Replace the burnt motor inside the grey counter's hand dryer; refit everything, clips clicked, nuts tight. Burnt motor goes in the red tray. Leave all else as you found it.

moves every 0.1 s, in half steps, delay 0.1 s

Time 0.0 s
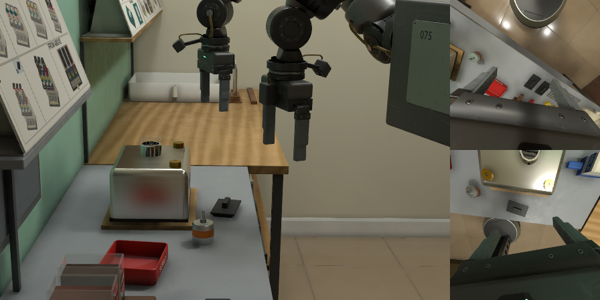C515 R494580649500600500462500593110e535475682 L526579545500600500538500407110e567478506

hold
R500494500 L500494500
R500482500e500482500 L500482500e500482500
R500464500e500464500 L500464500e500464500
R502448500e502450500 L500448500e502450500
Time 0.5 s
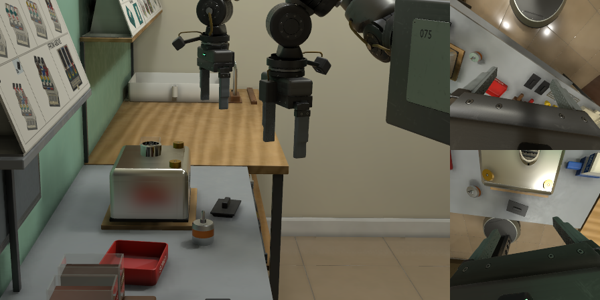C515 R493576649500600500462500593110e536471682 L526576545500600500538500407110e568475506

R502444498e504448500 L502444498e504448500
R502446498e504450500 L502446498e504450500
R500450500e502452500 L500450500e502452500
R500458500e498456500 L500458500e498458500
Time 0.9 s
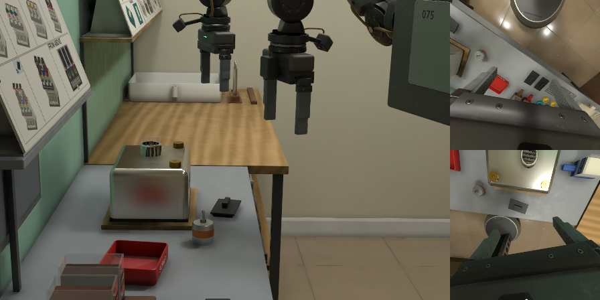C515 R494566649500600500462500593110e536462682 L526565545500600500538500407110e568465506

R500472500e492464500 L500472500e492466500
R500488500
hold
hold
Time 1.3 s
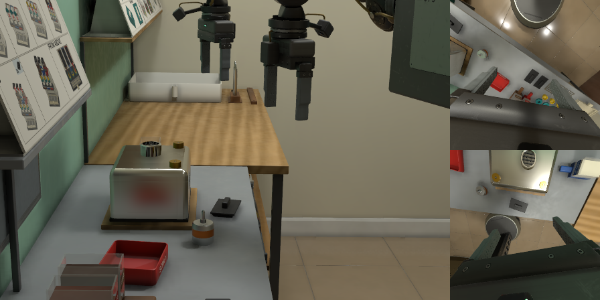C515 R494563649500600500462500593110e535457682 L526562545500600500538500407110e567460506

hold
hold
hold
B500500497
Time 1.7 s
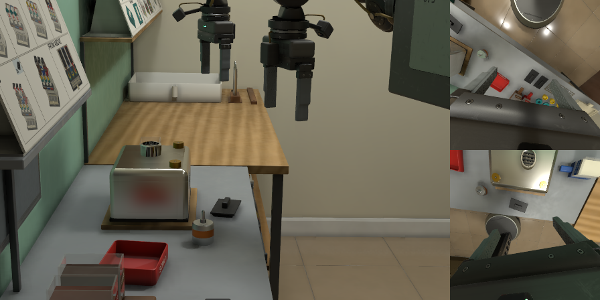C515 R494562649500600500462500593110e535457682 L526562545500600500538500407110e567460506

B500500489
B500500479
B500500468
R502500504 L500498504 B500500460
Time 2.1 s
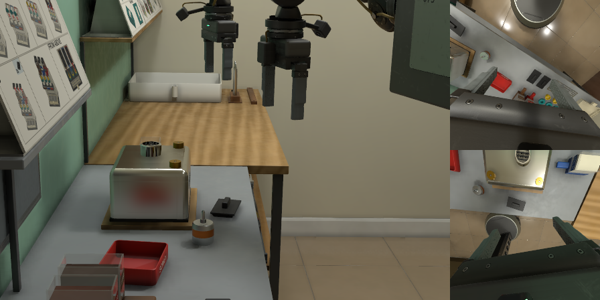C515 R497562656500600500467500594110e541457686 L524562551500600500533500406110e563460509

R502500504 L500498504 B500500451
B500500444
R502498502 L502500502 B500500436
B500500431
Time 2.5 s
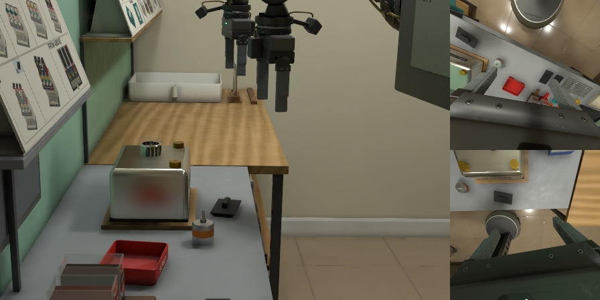C515 R510562677500600500482500598110e558457700 L520562569500600500518500402110e553460522

B500500425
B500500421
R502500500 B500500417
R502500500 L500500500 B500500414
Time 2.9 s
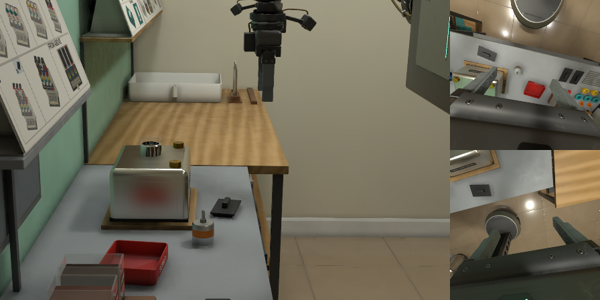C515 R535562702500600500505500600110e587457714 L520562595500600500495500400110e541460542

B500500415
B500500415
B500500415
B500500418
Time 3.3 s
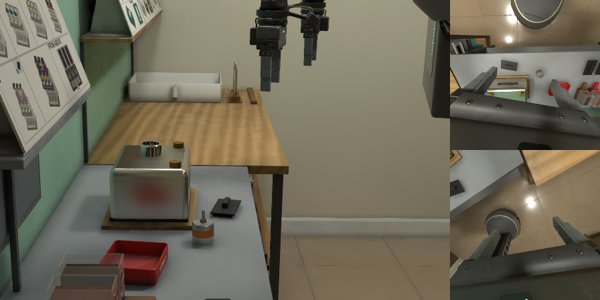C515 R567562723500600500529500596110e620457722 L526562622500600500471500404110e534461566

B500500422
L500498498 B500500426
B500500431
B500500439
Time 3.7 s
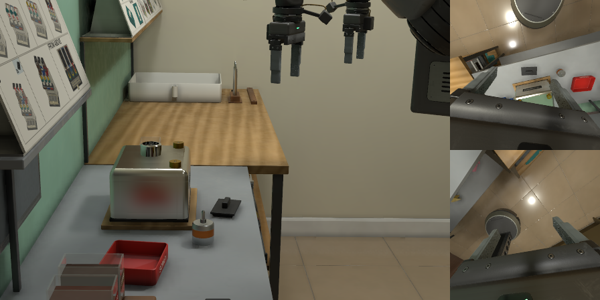C515 R598562734500600500549500587110e650457722 L537562644500600500451500413110e532460587

R498498498 B500500446
B500500455
L498500498 B500500463
R496500498 B500500471
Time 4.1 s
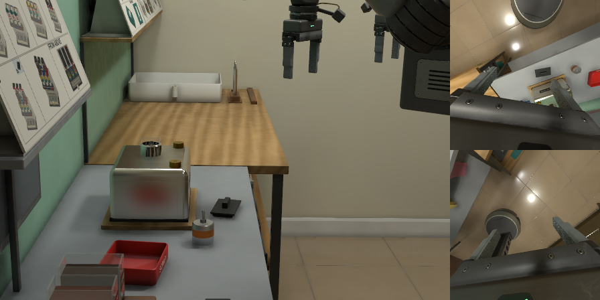C515 R619562737500600500560500580110e669457718 L547562657500600500440500420110e534460601

L498500498 B500500482
L498500498 B500500492
R496498498 L496500496 B506500498
R496498498 B518500500
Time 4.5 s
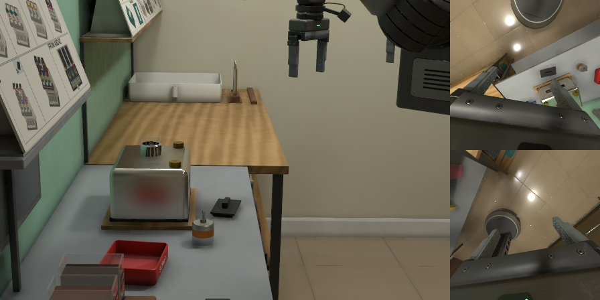C515 R624562738500600500563500578110e672457717 L549561660500600500437500422110e534460605

B533500500
B545500500
L492506510 B555500500
B562500500
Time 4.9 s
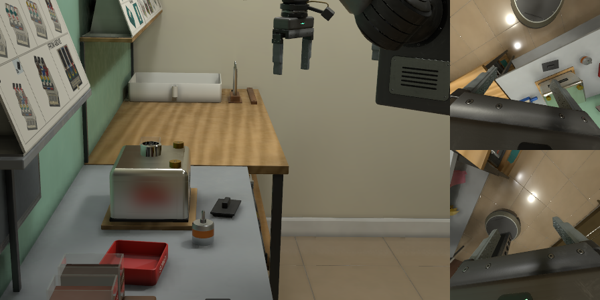C515 R611562749500600500563500578110e659457728 L535561671500600500437500422110e520460616

B563500500
B560500500
B554500499
B543500499
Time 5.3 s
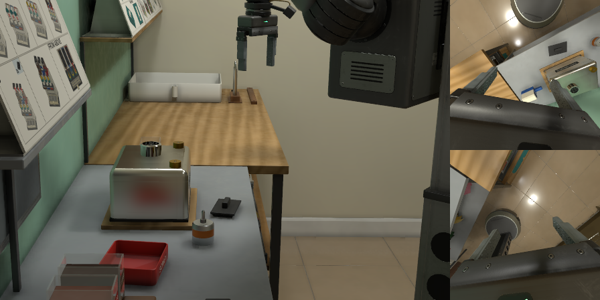C515 R591563765500600500563500578110e640457743 L516562687500600500437500422110e502460631

B530500500
B515500500
B504500506
B499500518
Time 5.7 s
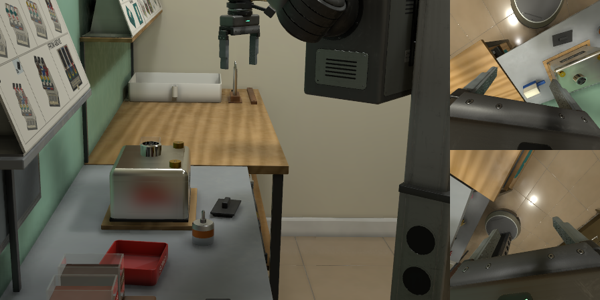C515 R584563770500600500563500578110e633457749 L509562692500600500437500422110e495460636

R502496494 L502496494 B499500535
B500500550
R488502502 L490504500 B500500562
L492504498 B500500569
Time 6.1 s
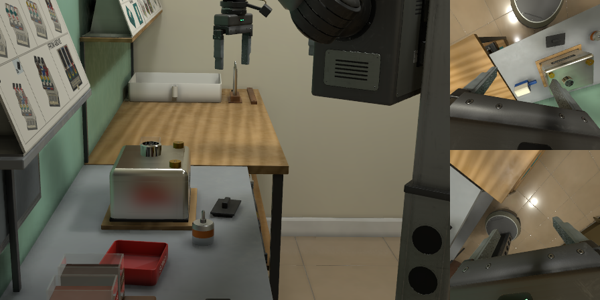C515 R565563767500600500552500585110e616457752 L501562680500600500448500415110e493460623

B500500575
B500500575
B499500574
B500500567
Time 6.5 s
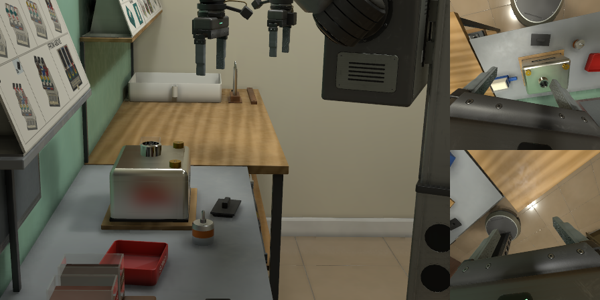C515 R533562757500600500533500594110e586457754 L489562657500600500467500406110e494460601

B500500557
B500500546
B500500531
L504498502 B500500515
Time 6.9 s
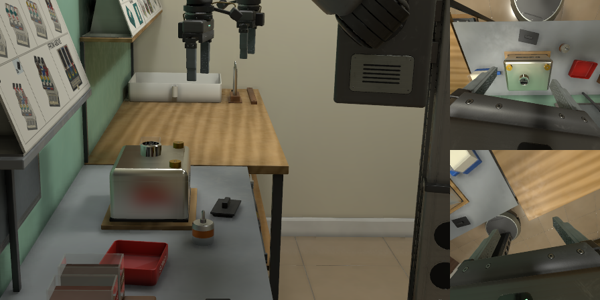C515 R514562747500600500520500598110e567457751 L484562642500600500480500402110e497460587

R506500502 L504498504
hold
hold
L498500500
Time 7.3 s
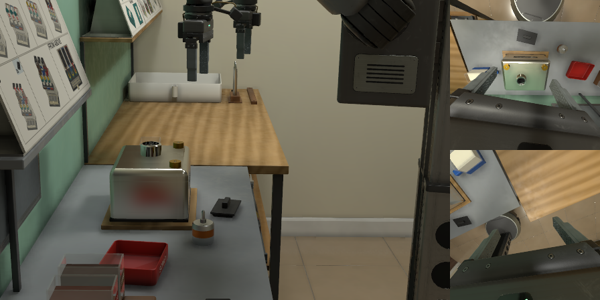C515 R514563747500600500519500598110e566457751 L484562643500600500481500402110e497460587

hold
hold
hold
hold
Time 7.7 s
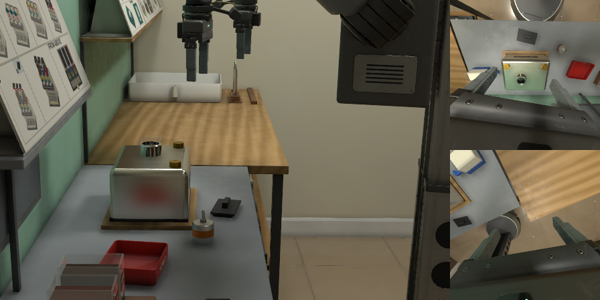C515 R514562746500600500519500598110e567457751 L484562642500600500481500402110e497460587

hold
R502500502
R504498510500504502500
R511496524498510506500
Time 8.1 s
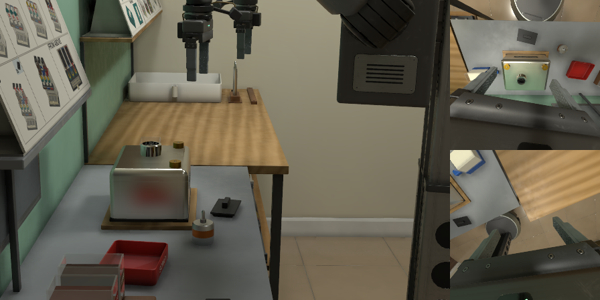C515 R514562747500600500520500598110e567457752 L484562642500600500481500402110e497460587

R519494541496518508500
R528496553494522510500
R534502561492526512500
R540512563488530514500
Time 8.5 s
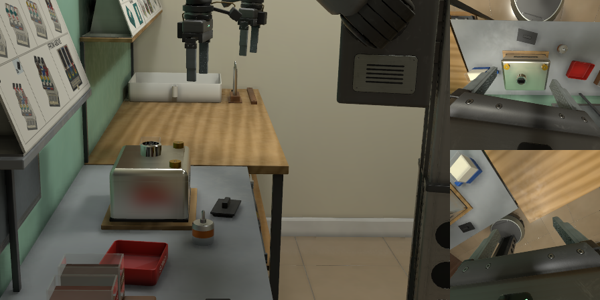C515 R519562756493600496533506594110e579462758 L484562642500600500481500402110e497460587

R544526559484532514500
R545540549482532513500
R541556535478530511500e581594546
R532570517474526511500e573614546
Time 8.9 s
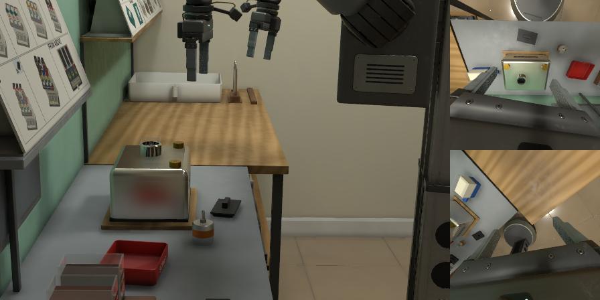C515 R527569766482597486551521584110e597476767 L484562642500600500481500402110e497460587

R518582497472522509500e555626542
R503588478470516507500e535630535
R489590460470510505500e511634528
R474586441470504505500e493628522
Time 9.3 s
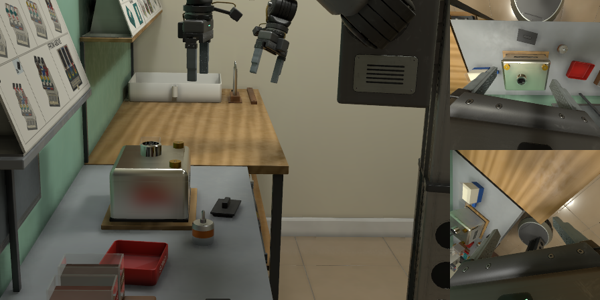C515 R529585763474592469558540571110e605501774 L484562643500600500481500402110e497460587

R462578429474498505500e476620515
R454566425476494503500
R452554423480490501500
R454544427484490502500e448576501
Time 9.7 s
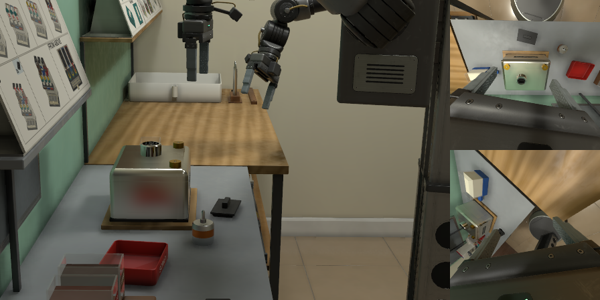C515 R520599749473584453555553564110e599523776 L484562643500600500481500402110e497460587

R458532435488490502500e454552497
R466520447490492502500
R477514461494492500500
R487508476496494500500
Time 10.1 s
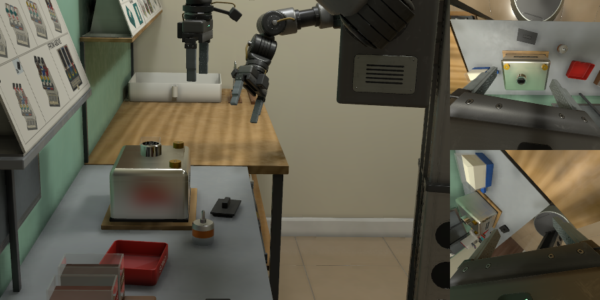C515 R513604738476581446551558564110e591532776 L484562642500600500481500402110e497460587

hold
R498500496
hold
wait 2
R496502494
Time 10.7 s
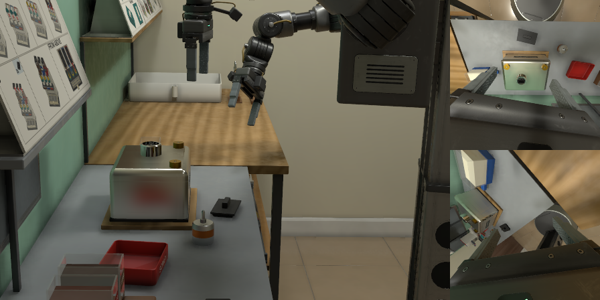C515 R513605737476580445550559564110e589534775 L484562642500600500481500402110e497460587

R489506482498496500500e486506498
R479508467496492500500e470514495
R469510453494488502500e454524493
R460512437494486502500e440532488
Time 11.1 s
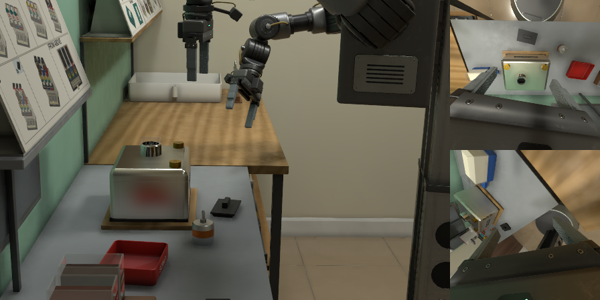C515 R509606732479579442547560565110e584536775 L484561642500600500481500402110e497460587

R452512423496482502500e424532484
R445506410496476502500e405522479
R439502402500470502500e389514471
R437496398504468502500e375506462
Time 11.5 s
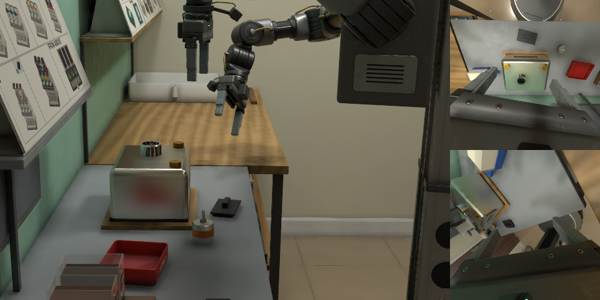C515 R499608715487577437536562569110e567541771 L484562643500600500481500402110e497460587

R437488398510464502500e369490454
R439482404514462502500e365470446
R439474412520460505500e368448438
R442468424526462507500e370436430
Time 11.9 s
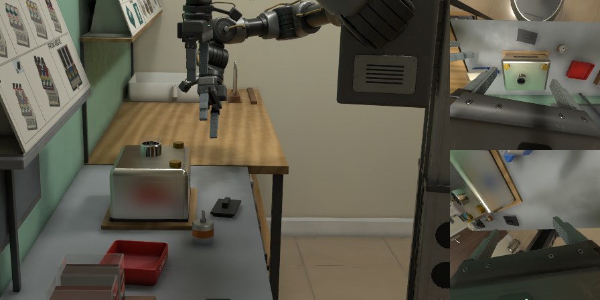C515 R487605697501582443516557581110e541536761 L484562643500600500481500402110e497460587

R444462438534462507500e378420420
R447458456538466509500e392408421
R447452472540468511500e408400419
R452450487540474511500e430400422
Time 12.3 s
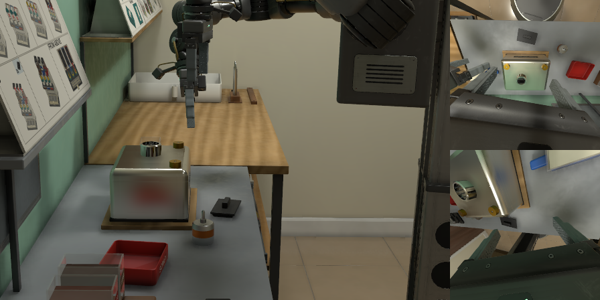C515 R476598688507593465492536593110e520520746 L484562642500600500481500402110e497461587

R452444497540476511500e442404422
R458450505538482511500e458412429
R462450509532486511500e468422433
R470458511528490509500e481436449
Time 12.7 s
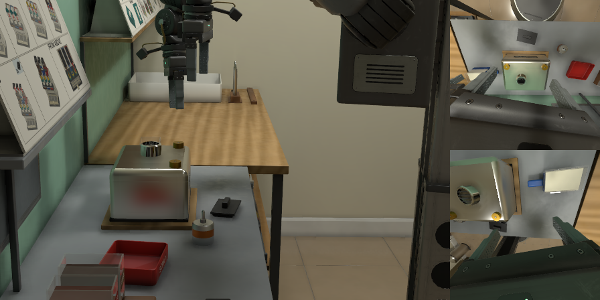C515 R467587688503599489478511597110e511502732 L484562642500600500481500402110e497460587

R478464511522492507500e487452460
R486478508514496504500e493470474
R494488504
hold
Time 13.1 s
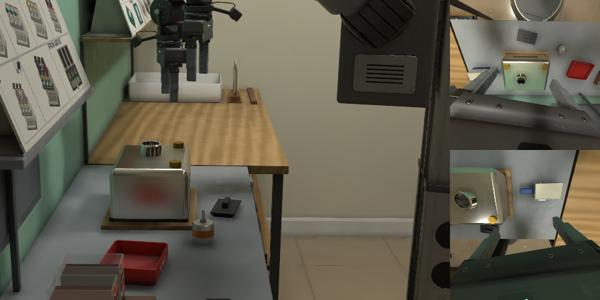C515 R464582690500600500474500597110e509495726 L484562642500600500481500402110e497460587

R500500500
hold
hold
hold
R507506482500498502482e496492490 L492520484500494500481
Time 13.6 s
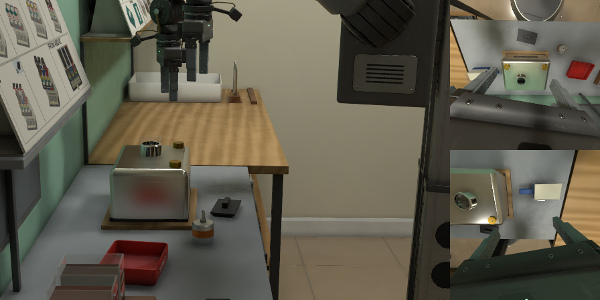C515 R464582690500600500474500597110e509495726 L484562642500600500481500402110e497460587

R511514462502498502460e493490480 L485544468500486500460
R518524438502500500460e483500465 L475570449500474500460
R520530423500500500460e477512457 L468582437500462500460
R523534413500500500460 L464590431500456500460
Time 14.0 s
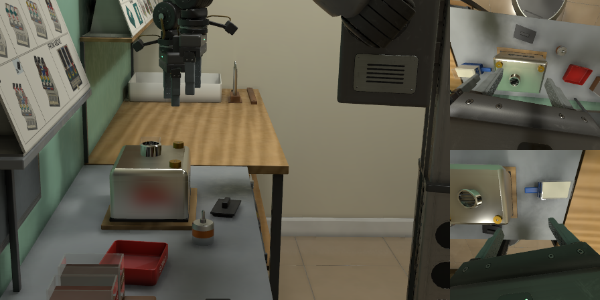C515 R467586680500600501474499597079e507495721 L480573634500600500496500400073e490467582

R525534413500500500463 L466592433500454500469
R522528427 L472582441500462500500
R518520444 L477568449500472500500
R511512464 L485546466500482502500
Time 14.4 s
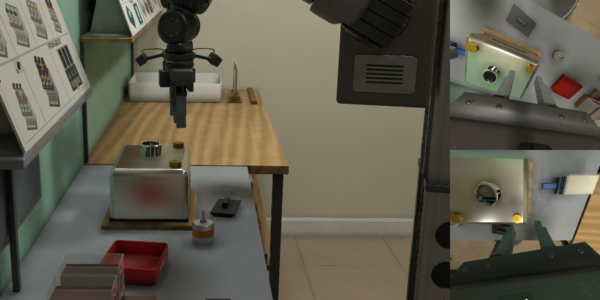C515 R471592665500600501474499597042e502499712 L474589622501600500523500403042e481479575

R509508482 L493524482e486522484
R504504494 L496510494e492514490
L500504500500500500500
L500500502
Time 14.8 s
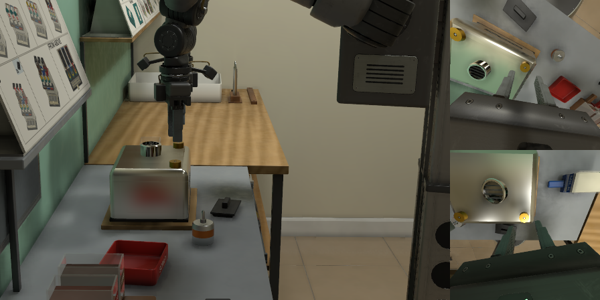C515 R472593663500600501474499597042e501501710 L472593620500600500526500403042e479483573

L500498500
hold
hold
R502516498 L502516500
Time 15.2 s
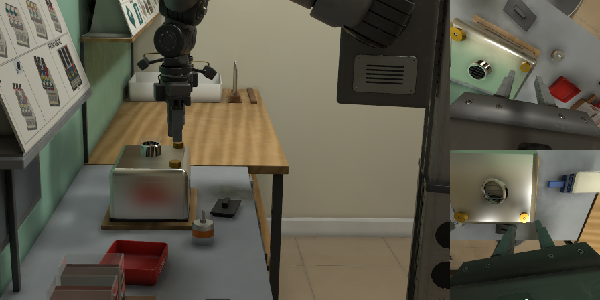C515 R472593662500600501474499597042e501500710 L472593620500600500526500404042e479483572

R502534498498498500500 L502534500
R502550498 L502550498e484546504
R500552500 L500552498e480556497
R500548500 L500550500e482554497
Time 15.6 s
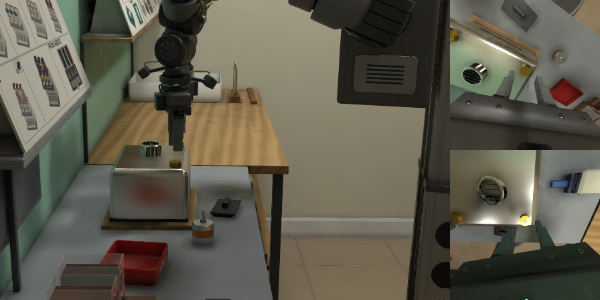C515 R472601662500600500473500596042e500506710 L473601620500600500526500403042e477490573

R500540498 L500540500
R502530500 L502530500
R502520500500500500474 L502520500500500500474
R500510502 L500510500
